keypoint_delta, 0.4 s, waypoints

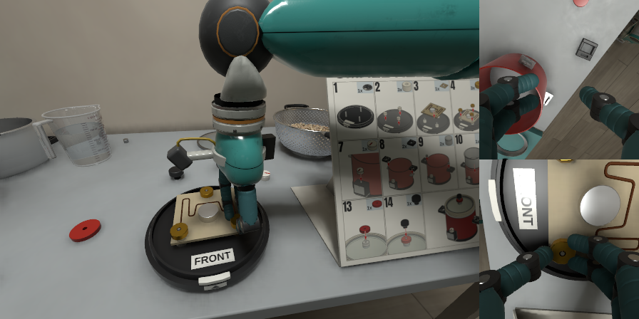R -1 218 206, 0 100 0, -28 0 96, 13, tips 0 -14 143, 12 16 146, -12 16 146. L -411 -32 187, 0 100 0, 61 -1 -79, 40, tips 0 29 146, 12 -28 147, -12 -28 146. Base. Head -8 29. Camera 271, 0 48 88, 100 0 0

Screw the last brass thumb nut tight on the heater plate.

R497503501480500515522500484t500523488i500479491m500480492 L500500500t500500500i500500500m500500500 B500500500
